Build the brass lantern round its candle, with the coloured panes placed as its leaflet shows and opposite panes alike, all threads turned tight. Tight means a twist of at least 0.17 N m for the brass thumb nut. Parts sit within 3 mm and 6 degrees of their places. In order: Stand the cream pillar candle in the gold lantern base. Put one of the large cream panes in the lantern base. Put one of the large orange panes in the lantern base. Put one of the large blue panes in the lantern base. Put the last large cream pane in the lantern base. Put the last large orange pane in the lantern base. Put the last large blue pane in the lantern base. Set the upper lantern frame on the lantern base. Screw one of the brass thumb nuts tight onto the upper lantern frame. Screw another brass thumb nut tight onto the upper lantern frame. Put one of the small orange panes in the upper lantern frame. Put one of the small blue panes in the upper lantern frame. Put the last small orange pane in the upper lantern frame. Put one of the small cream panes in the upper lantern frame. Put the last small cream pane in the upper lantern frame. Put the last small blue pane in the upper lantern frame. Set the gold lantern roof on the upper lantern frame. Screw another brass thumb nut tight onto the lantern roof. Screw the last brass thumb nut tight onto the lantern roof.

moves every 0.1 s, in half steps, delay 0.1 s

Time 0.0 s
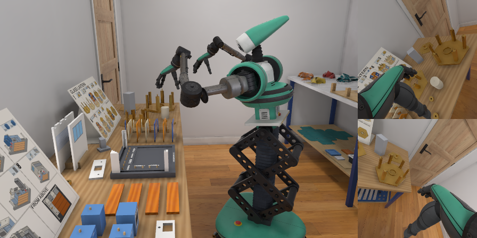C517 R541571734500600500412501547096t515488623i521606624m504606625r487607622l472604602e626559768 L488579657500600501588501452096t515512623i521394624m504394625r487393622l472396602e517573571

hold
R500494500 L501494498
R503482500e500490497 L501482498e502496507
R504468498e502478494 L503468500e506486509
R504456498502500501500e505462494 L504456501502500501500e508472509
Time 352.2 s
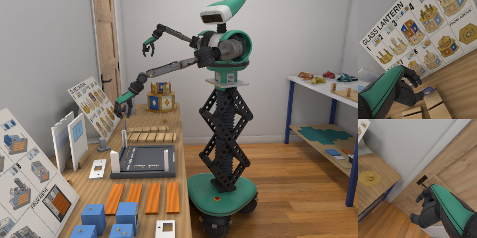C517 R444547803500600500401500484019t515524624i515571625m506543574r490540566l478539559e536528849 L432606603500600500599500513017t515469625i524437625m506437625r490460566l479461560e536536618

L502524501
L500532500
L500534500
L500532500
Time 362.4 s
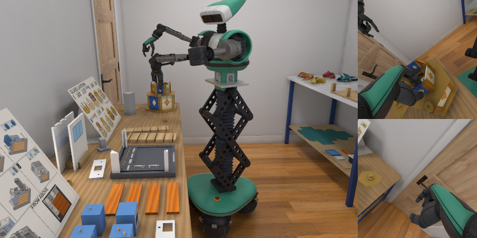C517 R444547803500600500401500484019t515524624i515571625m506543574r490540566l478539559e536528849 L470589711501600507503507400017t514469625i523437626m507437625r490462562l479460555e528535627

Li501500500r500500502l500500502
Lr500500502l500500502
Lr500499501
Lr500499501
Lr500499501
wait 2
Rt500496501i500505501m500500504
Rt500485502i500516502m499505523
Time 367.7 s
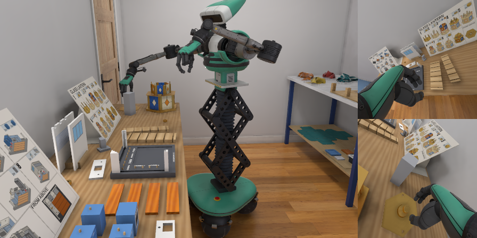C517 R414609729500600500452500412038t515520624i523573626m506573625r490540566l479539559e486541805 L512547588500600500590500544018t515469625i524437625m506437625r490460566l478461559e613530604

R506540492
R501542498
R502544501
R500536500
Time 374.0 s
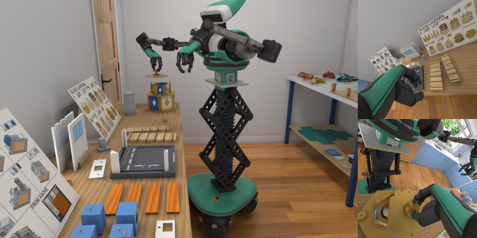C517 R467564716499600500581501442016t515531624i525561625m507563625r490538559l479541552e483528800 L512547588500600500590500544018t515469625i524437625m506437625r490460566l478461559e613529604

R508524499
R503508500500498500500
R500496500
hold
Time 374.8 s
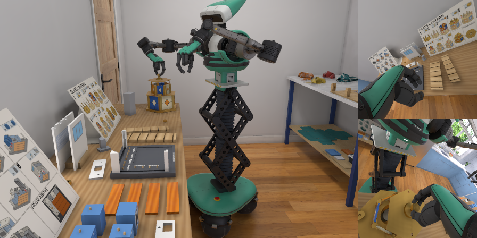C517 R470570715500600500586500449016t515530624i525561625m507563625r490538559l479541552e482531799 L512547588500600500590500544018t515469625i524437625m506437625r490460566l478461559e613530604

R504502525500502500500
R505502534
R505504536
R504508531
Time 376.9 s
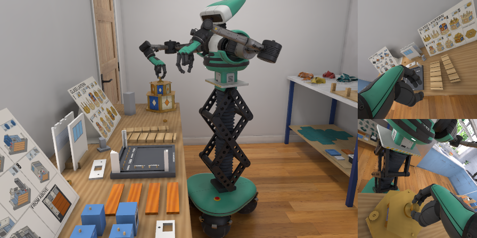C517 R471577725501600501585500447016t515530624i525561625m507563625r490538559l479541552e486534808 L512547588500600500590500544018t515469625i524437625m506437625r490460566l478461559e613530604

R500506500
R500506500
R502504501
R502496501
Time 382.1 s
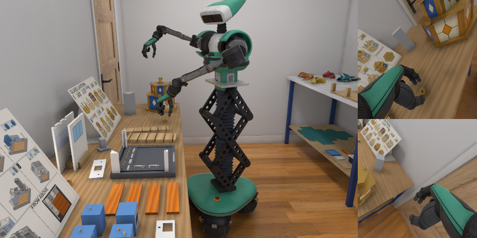C517 R447548794500600499409500459038t515520624i524573626m506573625r491540566l479539560e536525849 L481618650500600500586500449035t514478625i524428625m506428625r490460566l478461559e569535601

R483492542502538501500
R488496529502526501500
R495496514500514500500 L500500500
R499498504
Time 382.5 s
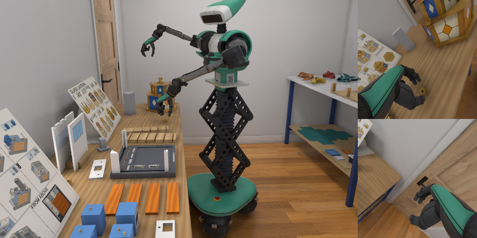C517 R444547803500600499401500484038t515520624i524573626m506573625r491540566l479539560e537526849 L481618650500600500586500449035t514478625i524428625m506428625r490460566l478461559e570535601

hold
hold
L498514496500494500500
L496528492500486500500
L496536495
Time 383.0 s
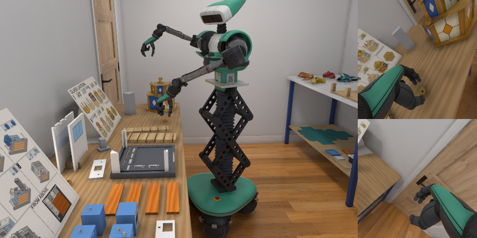C517 R444547803500600499401500485038t515520624i524573626m506573625r491540566l479539560e537525849 L481619649500600500587500450035t514478625i524428625m506428625r490460566l478461559e569535601

L497534498
L500522500
hold
hold
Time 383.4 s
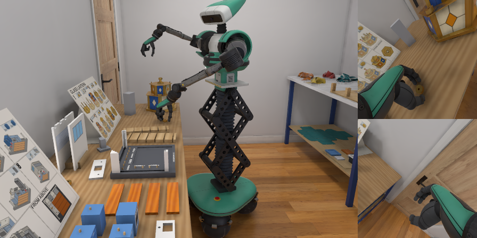C517 R444547803500600499401500485038t515520624i524573626m506573625r491540566l479539560e537525849 L480626649500600500589500454035t514478625i524428625m506428625r490460566l478461559e567538602

hold
Lt501493500i500505500m500505500
hold
Lt500493500i500505500m500505500
Lt500495500i500505500m500505500
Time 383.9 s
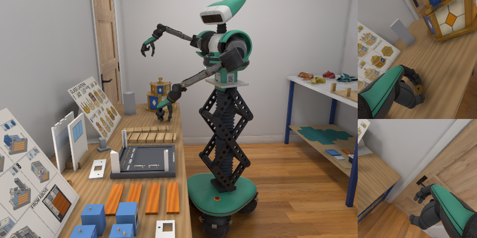C517 R444547803500600499401500484038t515520624i524573626m506573625r491540566l479539560e537525849 L480626649500600500589500454027t515474625i524431625m506431625r490460566l478461559e567538602

Lt500495500i500505500m500505500
Lt500495500i500505500m500505500
Lt500500499i500505500m500500499
Lt500497499i499501500m500502499
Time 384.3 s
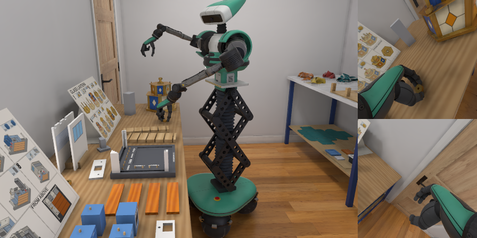C517 R444547803500600499401500484038t515520624i524573626m506573625r491540566l479539560e537525849 L480626649500600500589500454019t515470625i524437626m506435626r490460566l478461559e567538602

Lt500492497i499502499m500504498r500500499
Lt501487497i499503499m500506499r500500497l501500497
Lt501489498m500505499
Lt501491498r500500497
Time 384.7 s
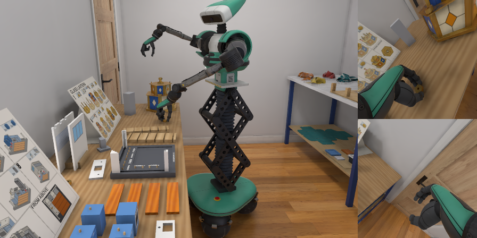C517 R444547803500600499401500484038t515520624i524573626m506573625r491540566l479539560e537525849 L480626649500600500589500454017t515469624i524438625m507435625r490460565l479461559e567538602

Lm499506498r500500497l500500498
Ll500500498
Lt501491497r500500497l500499498
L500490500
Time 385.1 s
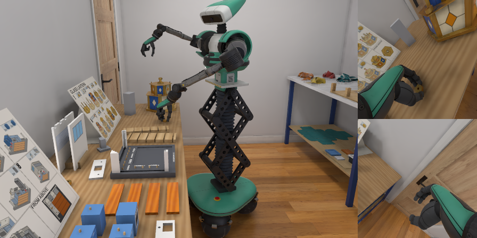C517 R444547803500600499401500484038t515520624i524573626m506573625r491540566l479539560e537525849 L480626649500600500589500454017t515468625i524438626m506436626r491460561l479461555e567538602

L500474500r500500497l500499498e505482496
L498452503
L496432509
L487418520500504500500r499499499l500499498
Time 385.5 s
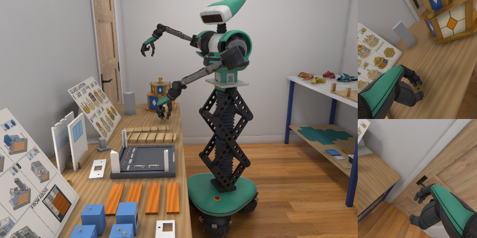C517 R444547803500600499401500484038t515520624i524573626m506573625r491540566l479539560e537525849 L480620649500600500589500454017t515468624i524438626m506436626r491460558l479459553e569535601

L474408538500508500500
L462406554500510500500
L456408562500510500500t500490497i499505498m500506497r500498499
L455414571500512500500e436470522
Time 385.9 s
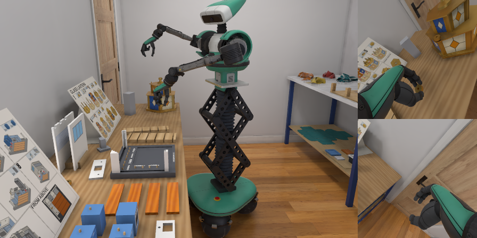C517 R444547803500600499401500485038t515520624i524573626m506573625r491540566l479539560e537525849 L475601656499600500587501450017t515468624i524438626m506436626r490459557l478458551e566530601

L454422575500514500500e432466527
L455430584500514500500e426470535
L456438592500514500500e423478543
L458446596500514500500e423480550
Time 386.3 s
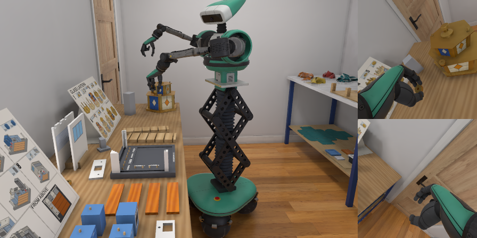C517 R444547803500600499401500484038t515520624i524573626m506573625r491540566l479539560e537525849 L466584673499600500581501442016t514469624i524438625m506436625r490458556l478458551e552524607

L461448598500514500500e427474555
L467450600500516500500
L472450604500516503500
L477456608500514503500
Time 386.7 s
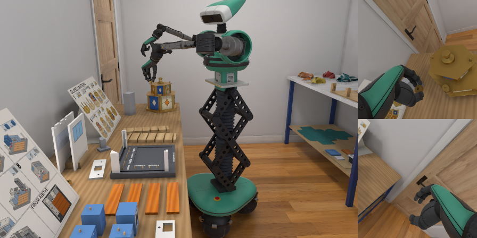C517 R444547803500600499401500484038t515520624i524573626m506573625r491540566l479539560e537525849 L458573695500600500574500433016t514469624i524438625m506436625r490458556l478458551e536519619

L483462610502514501500e445480574
L489482602500514500500
L493512582500514500500t502488497m500506498r500499499
L497532555502510501500
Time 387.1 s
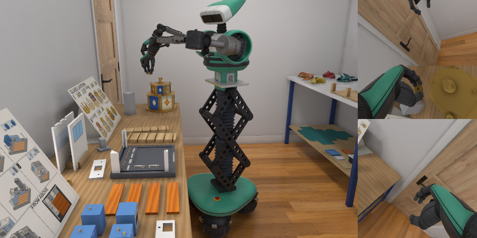C517 R444547803500600499401500484038t515520624i524573626m506573625r491540566l479539560e537525849 L454565718500600500566500425016t514469624i524438625m506436625r490458556l478458551e524516635

L499538524m500507498
L502530504t501488497
hold
hold
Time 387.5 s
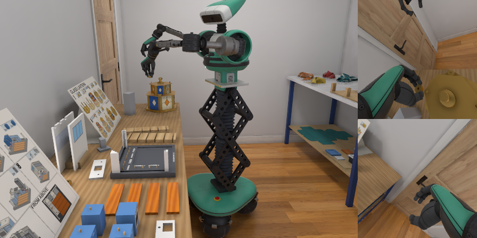C517 R444547803500600499401500484038t515520624i524573626m506573625r491540566l479539560e537525849 L454572726500600500563500422016t515468624i524438625m506436626r490457556l478458551e520520640

hold
hold
hold
hold
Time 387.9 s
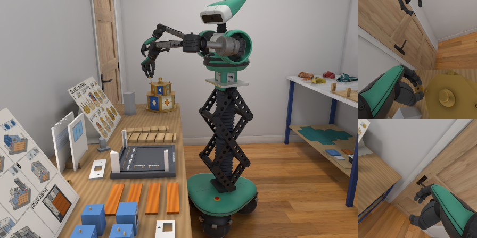C517 R444547803500600499401500484038t515520624i524573626m506573625r491540566l479539560e537525849 L454573726500600500563501422016t515468624i524438625m506436626r490457556l478458551e521520639

hold
L500502500
L503506500499500502500
L504508501
L504508501499500504500
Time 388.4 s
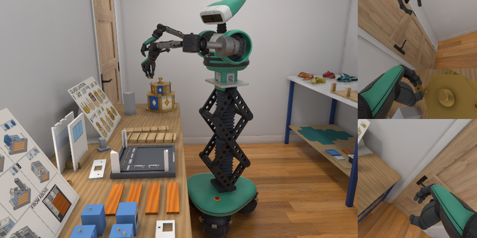C517 R444547803500600499401500484038t515520624i524573626m506573625r491540566l479539560e537525849 L454574725499600500563501422016t515468624i524438625m506436626r490457556l478458551e521520639

L504508501
L506508499500500503500
L506510499500500503500
L504510501500500503500
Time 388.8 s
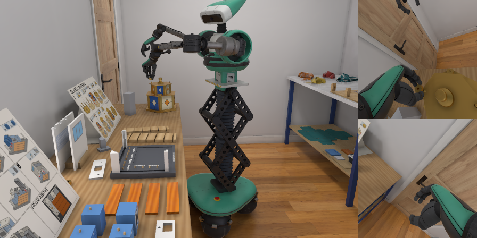C517 R444547803500600499401500484038t515520624i524573626m506573625r491540566l479539560e537525849 L455575726497600500563502422016t515468624i524438625m506436626r490457556l478458551e521520639

L503508500500500503500
L503508500
L502510501e500498500
L500510500e499498502
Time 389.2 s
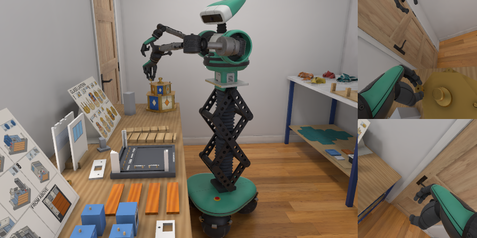C517 R444547803500600499401500484038t515520624i524573626m506573625r491540566l479539560e537525849 L455578726495600500563503422016t515468624i524438625m506436626r490457556l478458551e521521638

L500510500
L500504500
L500508500
L500510500
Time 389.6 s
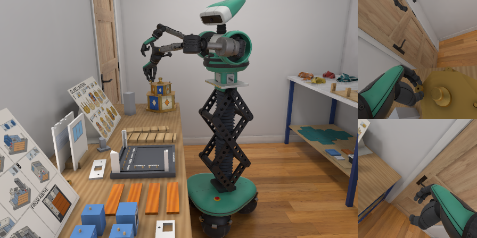C517 R444547803500600499401500484038t515520624i524573626m506573625r491540566l479539560e537526849 L455580726495600500563503422016t515468624i524438625m506436626r490457556l478458551e521521638

L500508500
L500500500
hold
L500500500
hold
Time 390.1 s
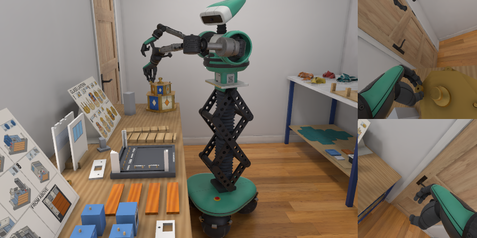C517 R444547803500600499401500484038t515520624i524573626m506573625r491540566l479539560e537526849 L455580726495600500563503422016t515468625i524438625m506436626r490457556l478458551e521522638

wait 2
Lt500491498i499504499m500506498
L498500499500500497500t500496499i500501499m500502499
L497500500499500494500t500501500i500499500m500499500
L497502500t500501500i500499500
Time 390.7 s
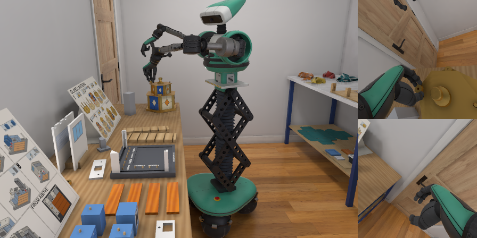C517 R444547803500600499401500484038t515520624i524573626m506573625r491540566l479539560e537526849 L455580726497600500563502422018t515469625i524438625m506436626r490457556l478458551e521522638

L497502500501500496500t500502500i500498500m500498500
L498502496501500496500t500502500i500497500m500497500
L496500475t500505500i500495500m500495500r500501501l500500501
L500500460t500505500i500495501r500502504l500501504
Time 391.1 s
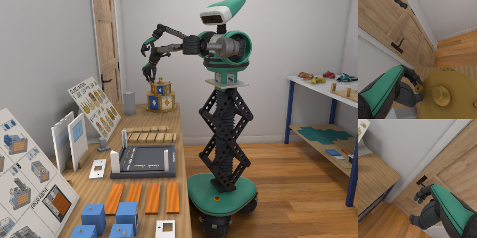C517 R444547803500600499401500484038t515520624i524573626m506573625r491540566l479539560e537526849 L455581725500600500563500422023t515472625i524435625m506433626r490457556l478458551e520523639

L524500485i499498500l500501503
L540500523r500501507l501502505
L517502550i498508498m501502499r500501505l500501503e483490532
L481502556i499505499m501508498r500500504l500500503e473502552
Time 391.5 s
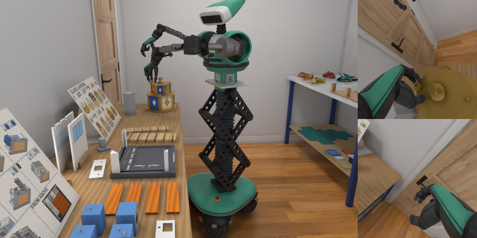C517 R443547803500600499401500484038t515520624i524573626m506573625r491540566l479539560e537526849 L459581725499600500563501422035t515476625i524429626m505424627r490459562l478460556e522522636

L450498517i500501500r500500502l500500502e480510540
L446498472m500501500r500500502
L480500443t496497499
L519502437t492493498i500499500m500499500l501500501
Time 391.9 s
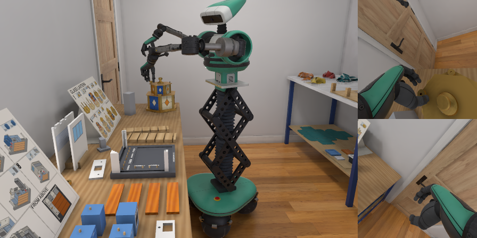C517 R444546804500600499401499485038t515520624i524573626m506573625r491540566l479539560e537526849 L451581727500600499563500422037t522483626i523431625m506431625r490460565l478460558e518524643

L551502478t496495499
L555500526t499499500e506482492
L524500558i500510499e483488532
L486500562i500509499m501506499e472504554
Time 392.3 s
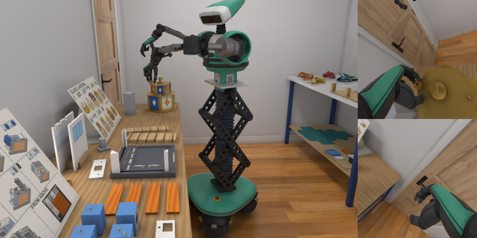C517 R443547802500600500401500484038t515520624i524573626m506573625r491540566l479539560e537526849 L458581725499600500563501423035t515476624i523427626m505424626r490460566l479460559e522522636

L451498519i500502500e480510540
L446500469e497512508
L478500439i500499500
L517502433t492495499i500499500
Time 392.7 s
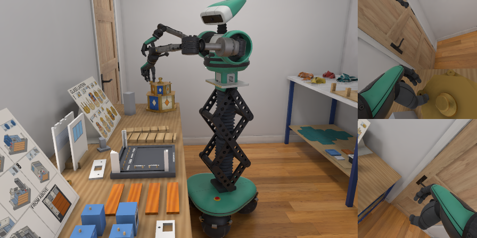C517 R444546804500600499401499484038t515520624i524573626m506573625r491540566l479539560e537526849 L452580727500600500563500422036t524482625i523431625m506431625r490460566l479460559e518523643

L550504480t495495499
L556500529t499499500
L524502558i500510499
L487502560i500509499
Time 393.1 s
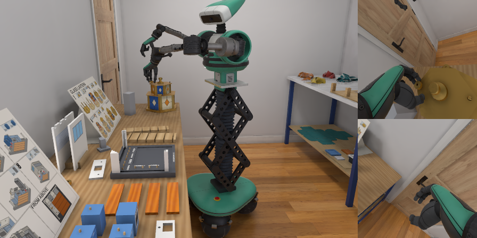C517 R443547802500600500401500484038t515520624i524573626m506573625r491540566l479539560e537525849 L458581725499600501564501423035t515476624i524428626m505425626r490460566l479460559e522522636

L452498517i500502500m501503499e480506540
L446500469i500499500
L478500439
L516500435t492496499
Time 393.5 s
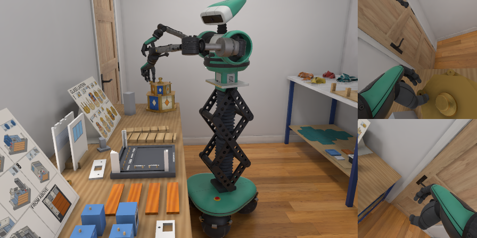C517 R445547804500600499401499485038t515520624i524573626m506573625r491540566l479539560e537526849 L452581727500600500563500422036t524482625i524431625m506431625r490460566l479460559e518524643

L550500480t494496499
L556500529t498499500
L526500559t499500500i500510499e483488532
L487500560i500509499e472500554
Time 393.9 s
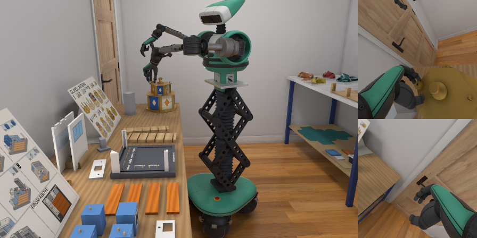C517 R443547802500600500401500484038t515520624i524573626m506573625r491540566l479539560e537526849 L458581725499600501564501423035t514476624i524427626m506425626r490460566l479460559e522523636

L452498517i500502500m500503500e480510540
L446502469i500499500
L478500439
L518502436t492495500
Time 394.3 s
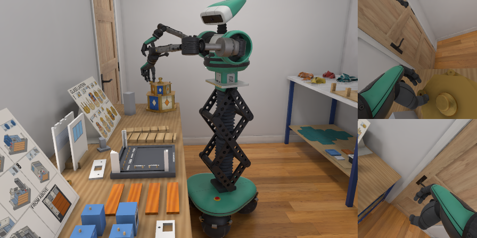C517 R444546803500600499401499484038t515520624i524573626m506573625r491540566l479539560e537526849 L451581727500600500563500422037t523483625i524431625m506431625r490460566l479460559e518524643

L550500480t495495499m500499500
L556498529t498498500e506482492
L526500559t499500500i500510499e483488532
L486502562i500509499m501505499e471504556
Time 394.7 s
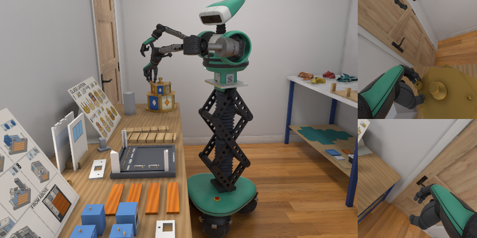C517 R443547802500600500401500484038t515520624i524573626m506573625r491540566l479539560e537526849 L458581725499600500563501423035t514476624i524427626m505425626r490460566l479460559e522522636

L451498519i500502500m501504499e480512540
L448500473m500501500
L480500463i500499500
L516502472t492495499i500499500
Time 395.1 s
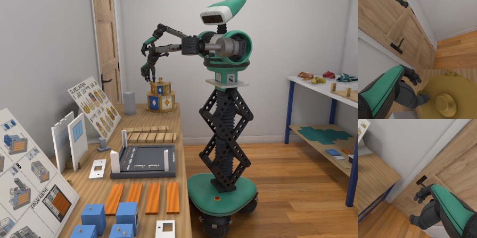C517 R444546803500600499401499485038t515520624i524573626m506573625r491540566l479539560e537526849 L452581728500600500563500422037t525483625i524431625m506430625r490460566l479460559e518524643

L524502491t491492499
L513500500t497497499
Lt499500500
hold
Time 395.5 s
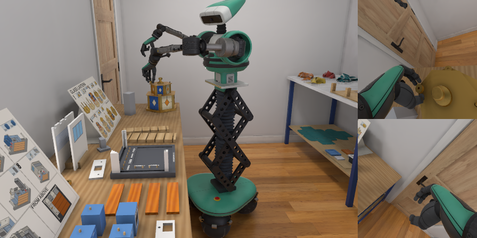C517 R444547803500600499401500484038t515520624i524573626m506573625r491540566l479539560e537526849 L455581725499600500563500422030t514475624i524431625m506430625r490460566l479460559e520524639

hold
hold
hold
hold
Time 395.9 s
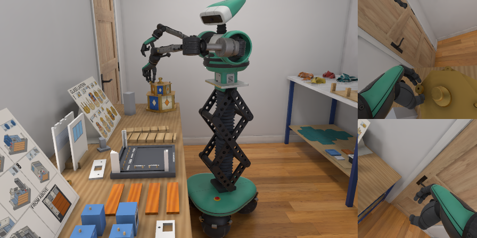C517 R444547803500600499401500484038t515520624i524573626m506573625r491540566l479539560e537526849 L455581726500600500563500422031t515476624i524431625m506430625r490460566l479460559e520523639

L500500500
hold
hold
hold
L499500474
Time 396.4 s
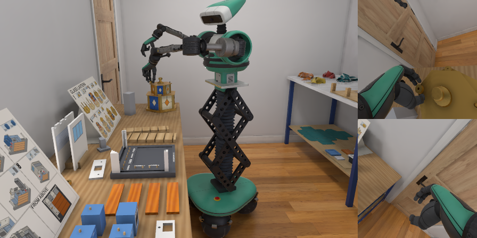C517 R444547803500600499401500484038t515520624i524573626m506573625r491540566l479539560e537526849 L455581726500600500563500422031t515476624i524431625m506430625r490460566l479460559e520524639

L501498458
L524498485
L542502524i499507499e502482501
Re500500500 L519502552i499511499
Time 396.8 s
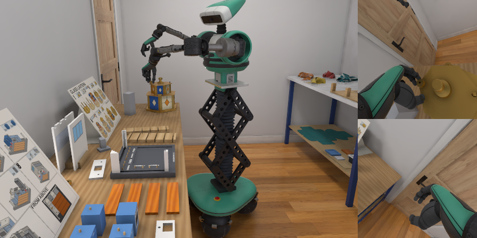C517 R444547803500600499401500485038t515520624i524573626m506573625r491540566l479539560e537526849 L456581722499600500563501422036t515476624i525422626m506429626r490460566l479460559e522524635

L484502558i499508499m501507499
L454504518i500501500m501504499e478518539
L445494474i500498500m500501499e496506509
L479498442e517500468
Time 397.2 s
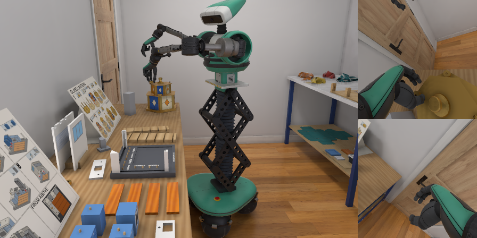C517 R444547803500600499401500485038t515520624i524573626m506573625r491540566l479539560e537527849 L454581730500600500563500422032t518478625i524433625m506431626r490460566l479460559e518524643

L518498436t492493499m500499500
L553502479t496495499
L557502527t499499500
L524502558i500511499
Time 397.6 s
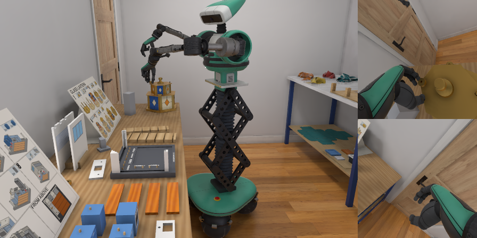C517 R443547802500600499401500484038t515520624i524573626m506573625r491540566l479539560e537526849 L455581721499600501563501423036t515476624i524421626m506430625r490460566l479460559e522523635

L486502562i499510499m501506499
L451498519i500502500m500504499
L447498471i500499500m500501500e497506508
L480500440
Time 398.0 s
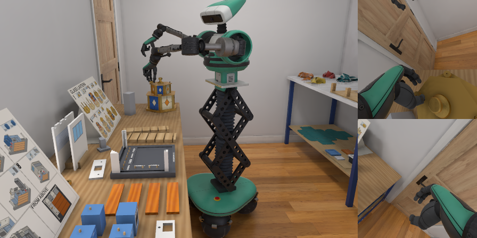C517 R444547803500600499401500485038t515520624i524573626m506573625r491540566l479539560e537526849 L454581730500600500563500422032t518478625i523432625m506430625r490460566l479460559e518524643

L516500435t492494499
L550500480t496496499
L556500529t499499500
L526502559i500511499
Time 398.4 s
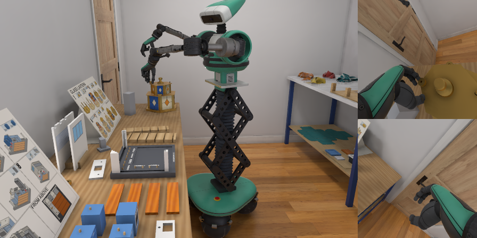C517 R443547802500600500401500484038t515520624i524573626m506573625r491540566l479539560e537526849 L455581721499600501563501423036t515476624i524421626m506430625r490460566l479460559e522523635

L487502560i499510499e471500556
L452498517t501500500i500502500m501504499
L447498471i500499500m500501500
L479498442
